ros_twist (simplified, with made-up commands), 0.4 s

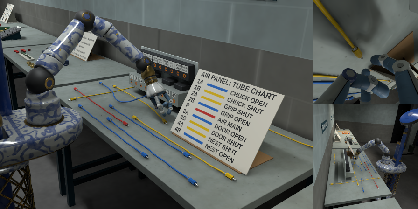R 554 -187 48, 11 -54 -83, 26 -79 55, 29, tips 0 29 103, 17 9 147, -17 9 147. Base. Camera -276 -1269 609, 55 76 -36, 81 -58 2

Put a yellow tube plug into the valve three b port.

twist: {linear: {x: -0.004, y: 0.004, z: 0.001}, angular: {x: -0.22, y: -0.16, z: -0.50}}
gripper: {position: 0.029}
thumb: {thumb_x: 0.000, thumb_y: 0.000, thumb_z: 0.000}
index: {index_x: 0.000, index_y: 0.000, index_z: 0.000}
middle: {middle_x: 0.000, middle_y: 0.000, middle_z: 0.000}
cmd_vel: {linear: {x: 0.000, y: 0.000}, angular: {z: 0.000}}
